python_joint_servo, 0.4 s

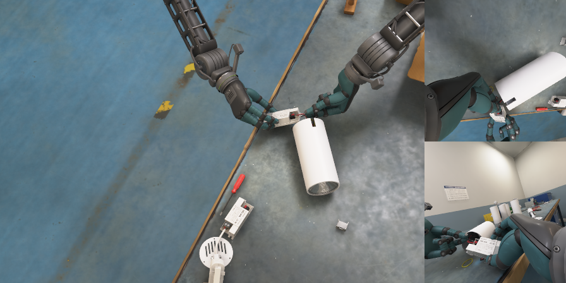R joints 31 2 -72 51 11 21 73, 487 209 37, -5 89 -45, 87 26 41, 34, tips 16 21 124, 24 70 125, 7 70 125, -10 44 56. L joints 16 75 -59 107 76 -18 151, 457 300 70, 64 -73 -23, 9 -23 97, 0, tips 15 -42 125, 17 -52 126, 7 -44 68, -10 -41 61. Torso joints 409. Base. Camera 1242 498 1352, -42 -27 -87, -42 90 -8
right.servo_j([0.541, 0.033, -1.257, 0.888, 0.198, 0.363, 1.268])
right.gripper.move(0.034)
right.move_thumb(0.016, 0.021, 0.124)
right.move_index(0.024, 0.070, 0.125)
right.move_middle(0.007, 0.070, 0.125)
right.move_ring(-0.010, 0.044, 0.056)
left.servo_j([0.277, 1.312, -1.023, 1.870, 1.318, -0.313, 2.636])
left.gripper.move(0.000)
left.move_thumb(0.015, -0.042, 0.125)
left.move_index(0.017, -0.052, 0.126)
left.move_middle(0.007, -0.044, 0.068)
left.move_ring(-0.010, -0.041, 0.061)
torso.move(0.409)
base.move(0.000, 0.000, 0.000)

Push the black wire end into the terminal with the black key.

right.servo_j([0.540, 0.034, -1.257, 0.889, 0.198, 0.363, 1.269])
right.gripper.move(0.019)
right.move_thumb(0.020, 0.060, 0.109)
right.move_index(0.022, 0.050, 0.119)
right.move_middle(0.006, 0.052, 0.118)
left.servo_j([0.260, 1.312, -1.016, 1.881, 1.246, -0.294, 2.714])
left.move_thumb(0.015, -0.049, 0.123)
left.move_index(0.018, -0.044, 0.123)
left.move_middle(0.006, -0.044, 0.068)
